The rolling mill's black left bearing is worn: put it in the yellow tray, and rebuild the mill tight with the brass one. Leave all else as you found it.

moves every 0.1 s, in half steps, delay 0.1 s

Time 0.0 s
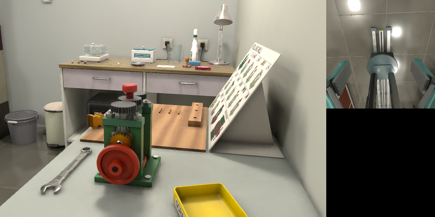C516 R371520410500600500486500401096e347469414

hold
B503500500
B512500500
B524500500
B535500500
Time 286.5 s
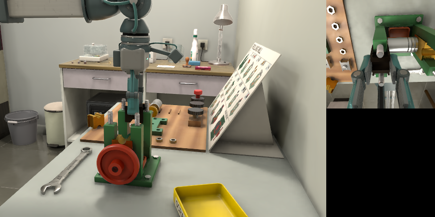C516 R479546420500600500486500401029e454491420

R500424500
R503424495
R510426486500498500500
R530446457500492500500
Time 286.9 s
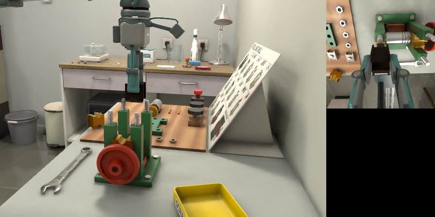C516 R479533420500600500486500401029e454480420

R549472429500486500500
R566496408500482500500
R572512398500480500500
R572526398500480500500
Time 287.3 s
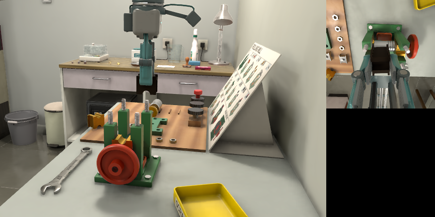C516 R488528408500600500494500400029e461474411

R570540401500480500500
R567556404500482500500
R564566410500482500500
R561572413500482498500
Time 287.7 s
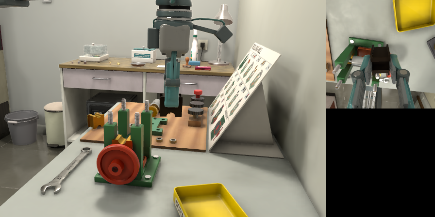C516 R500536390499600500506500400029e474480396

R559574415500482498500
R559574415498484498500
R557574418498484500500
R548576430500486500500
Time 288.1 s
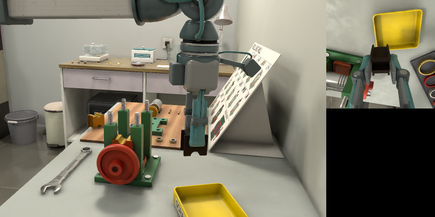C516 R510549375500600500517500401029e484491382

R535576448500490500500
R521564470
R510548488
R502526498
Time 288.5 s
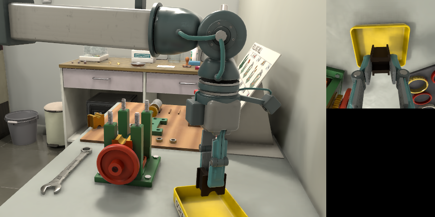C516 R516562367500600500522500402029e492503373

R498512500
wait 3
R500498500
R500502500
R500506502
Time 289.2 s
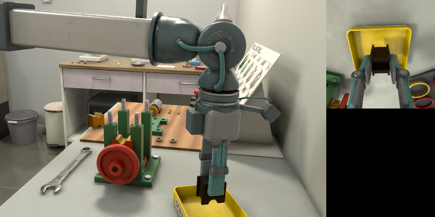C516 R516564367500600500522500402029e492506373

R500508502
R500510502
R500510500
R500512500
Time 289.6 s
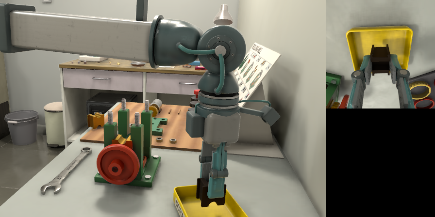C516 R516566367500600500522500402029e492508373

R500512500
R500512500
R500512500
R500512500
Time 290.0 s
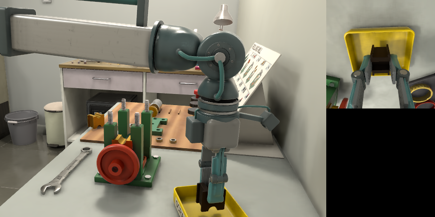C516 R516568367500600500522500402029e492510373

R500512500
R500512500
R500510500
R500510500
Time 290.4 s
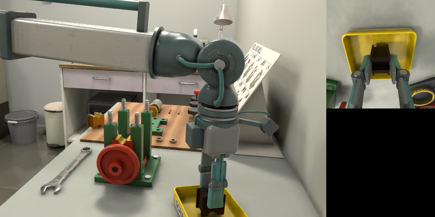C516 R516571367500600500522500402029e492512373

R500510500
R500508500
R500504500
hold
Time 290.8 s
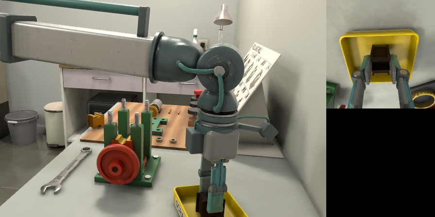C516 R516573367500600500522500402029e492514373

hold
R500498500
hold
hold
hold
R502500500500500500512
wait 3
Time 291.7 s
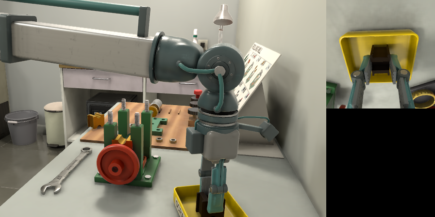C516 R517573367500600500522500402033e492514373

hold
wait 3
R498486500
R496468501
R492440510500498500500
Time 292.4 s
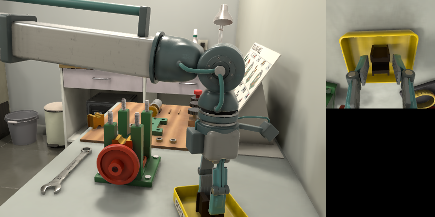C516 R517572367500600500522500402041e492513373

R484420521500496500500
R468412547500492500500
R452414568500488500500
R441420585500484500500
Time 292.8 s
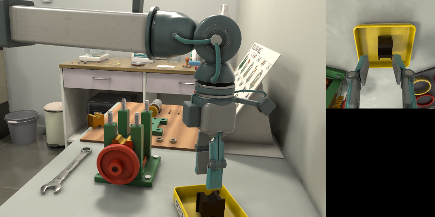C516 R514560370500600500524500403041e490503376

R438422589500484500500
R438424591500484500500
R438426591500484500500
R435434596500484502500
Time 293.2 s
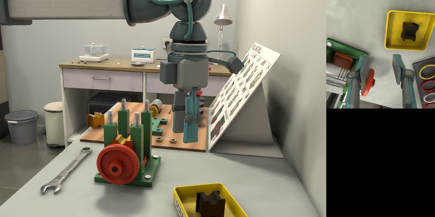C516 R504546385500600500533499406041e479490390

R432446601500482502500
R429466605500482502500
R427482608502482500500
R426494610502482500500
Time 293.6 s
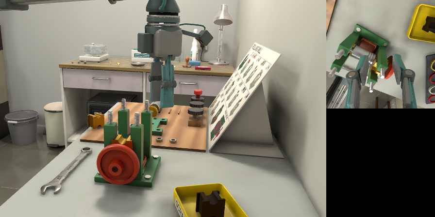C516 R492536403500600499543499410041e467482405

R426498610502480500500
R426502610500480500500
R426504610500480500500
R426514610500482500500
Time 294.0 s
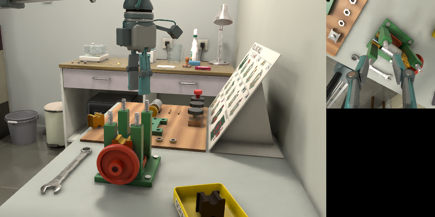C516 R479535422500600500553500415041e454481422

R427526608500482502500
R430544603500482502500
R432556599500482502500
R433564598502482500500
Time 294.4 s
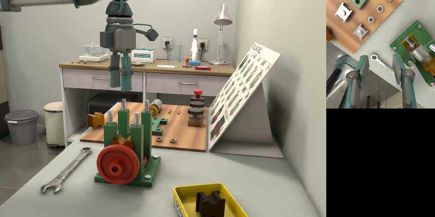C516 R467539441500600499562499422041e442485438

R433564596502484500500
R435566596502484500500
R435564596500484500500
R438562591500484500500
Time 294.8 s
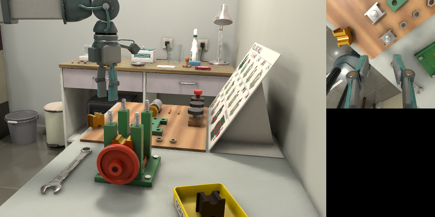C516 R455551458500600500570500428041e431494452

R443556582500486500500
R455544564502488502500
R468532545
R483518526
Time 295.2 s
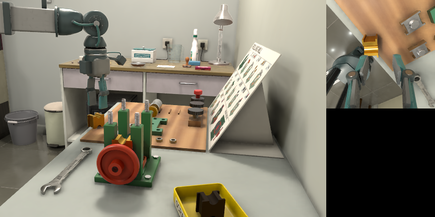C516 R445561472500600499576499435041e421503465

R494508511500498500500
hold
R500500500
hold
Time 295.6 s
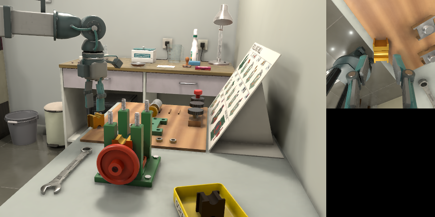C516 R443563476500600500577500436041e420505467

hold
R500510500
R502520500
R502532500
R502536500
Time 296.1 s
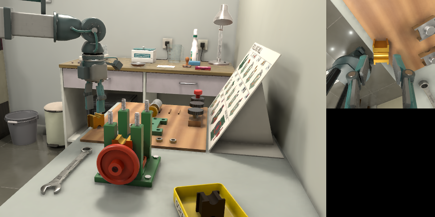C516 R443565476500600500577500436041e420506467

R500536500500502500500
R500530500
R500520500
hold
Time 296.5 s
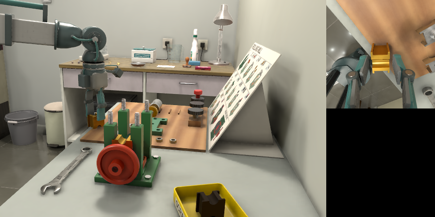C516 R443571476500600500577500436041e420511467

hold
R500500500500500500460
hold
hold
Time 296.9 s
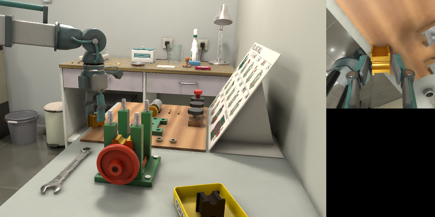C516 R443572476500600500577500436040e420512467

hold
hold
hold
hold
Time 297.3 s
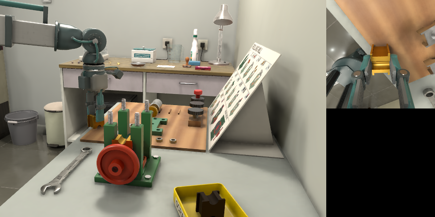C516 R443572476500600500577500436029e420512467

hold
R500484500
R502464498
R508440488500506500500
R517422472500514500500
R533418449500528500500
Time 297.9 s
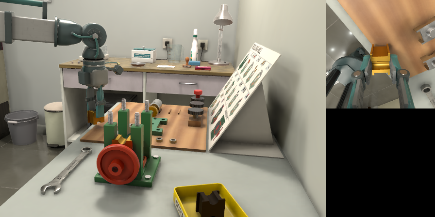C516 R444567475500600500576500435029e420508467

R547418426500538500500
R556422412500546500500
R559424407500548500500
R559426407500550500500
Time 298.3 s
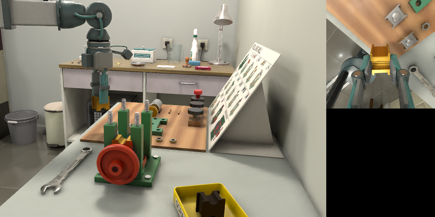C516 R451553464500600500562500421029e427496457

R559426407500550500500
R561426407500550500500
R561426405498550498500
R563432402498550500500
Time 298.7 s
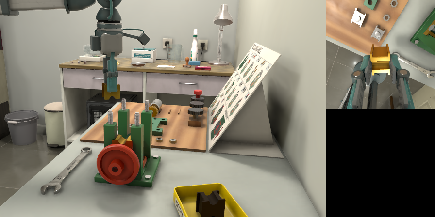C516 R461540448500600501535501406029e437485444

R564444400498552500500
R566464398500554500500
R562486400500552498500
R546518424500540498500
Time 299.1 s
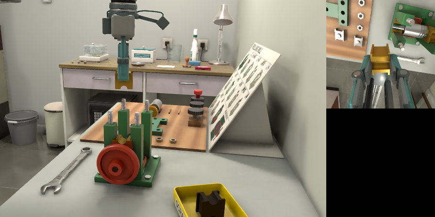C516 R472530431499600500505500400029e448476429

R530542454500524500500
R513552481
R505546493498504500500
R500528498
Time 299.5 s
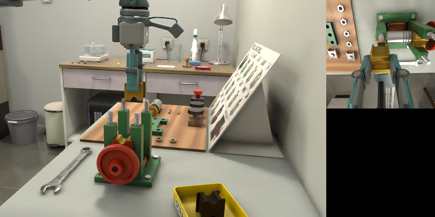C516 R479535420500600500486500401029e454481420

hold
hold
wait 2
R500500500
R500504500
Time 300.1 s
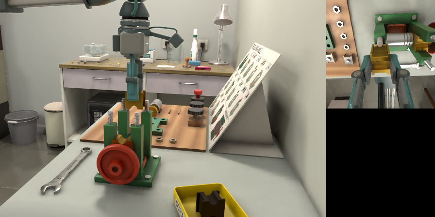C516 R479539420500600500486500401029e454484420

R500508500
R500510500
R500512500
R500512500
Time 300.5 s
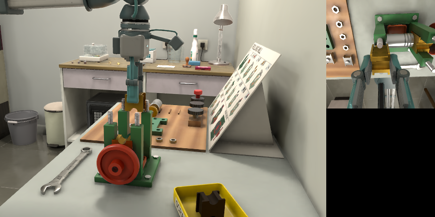C516 R479541420500600500486500401029e454485420

R500512500
R500512500
R500514500
R500514500
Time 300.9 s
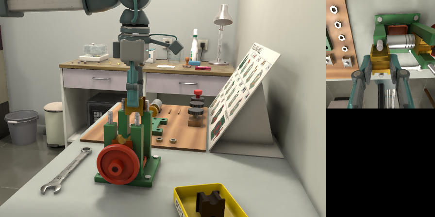C516 R479543420500600500486500401029e454487420

R500512500
R500512500
R500512500
R500512500
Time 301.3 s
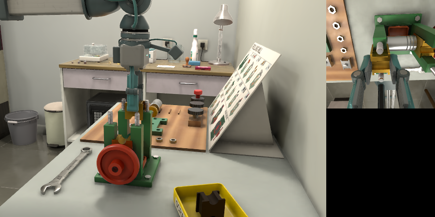C516 R479546420500600500486500401029e454490420

R500512500
R500512500
R500512500
R500512500
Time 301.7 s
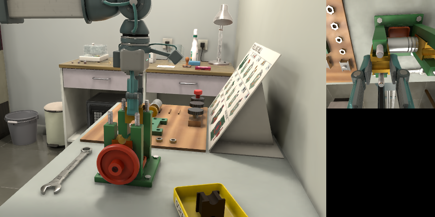C516 R479548420500600500486500401029e454492420

R500512500
R500512500
R500512500
R500512500
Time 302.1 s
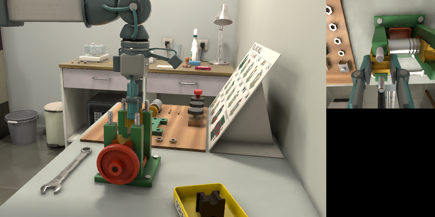C516 R479551420500600500486500401029e454494420

R500512500
R500512500
R500512500
R500512500
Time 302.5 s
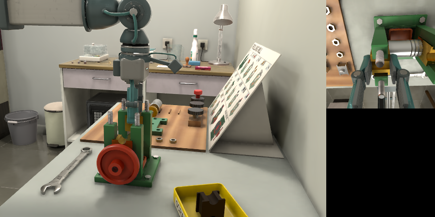C516 R479553420500600500486500401029e454496420

R500512500
R500512500
R500512500
R500512500
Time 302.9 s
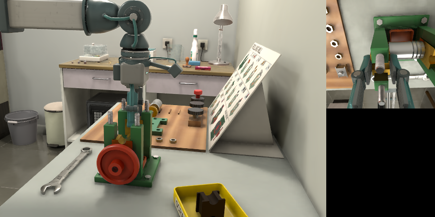C516 R479555420500600500486500401029e454498420

R500512500
R500512500
hold
hold
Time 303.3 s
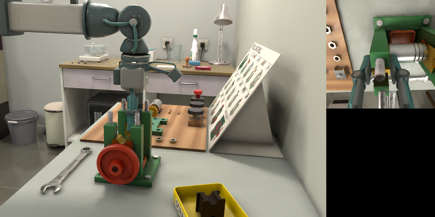C516 R479558420500600500486500401029e454500420

hold
R500502500500500500512
hold
hold
hold
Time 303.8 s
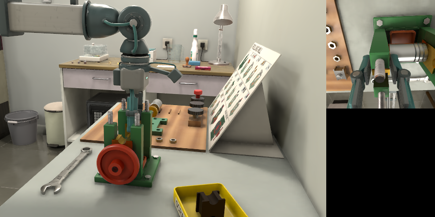C516 R479558420500600500486500401035e454501420

hold
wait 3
R500484500
R500466500
R500438500
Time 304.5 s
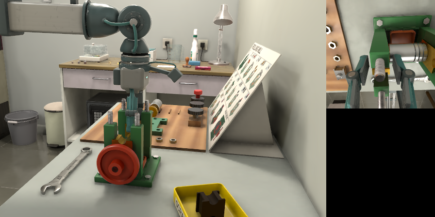C516 R479557420500600500486500401041e454500420

R498416500
R500402502
R500400512500506500500
R505426546500520500500
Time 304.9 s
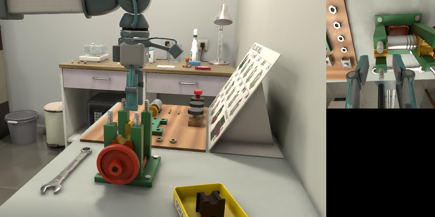C516 R479542420500600500486500401041e454489420

R508460582500538500500
R510496612500550500500
R512516624500556500503
R512530626500558500500
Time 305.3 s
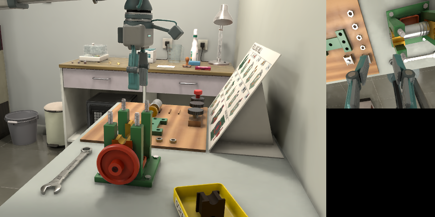C516 R480536434500600499464499407041e455481430

R512538626502558500500
R510542626502556500500
R510540626502556500500
R510540626500556500500
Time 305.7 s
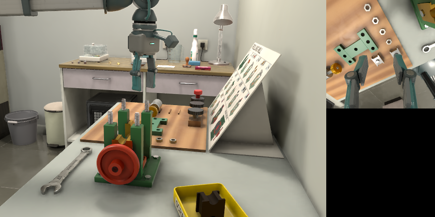C516 R482542456500600500435500424044e457486449

R512540624500558500500
R512540624500558500500
R512540624502558500503
R512542626502556500500
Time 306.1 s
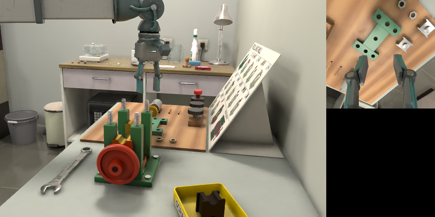C516 R484549478500600499413499451044e460492469

R510542626500556500500
R510540624500556500500
R511540622500556500500
R510538616502554498500
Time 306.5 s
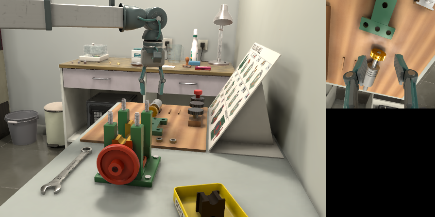C516 R486556500499600499402499482047e463498488

R511534608502550500500
R506526584502540500500
R505520558500528500500
R502510532
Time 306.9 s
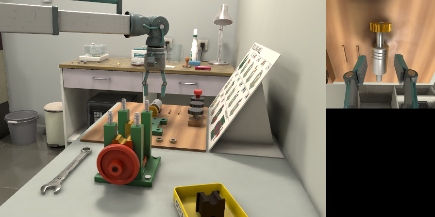C516 R488562517500600500401500511047e466504505

R501504514500506500500
hold
hold
hold
R502510498
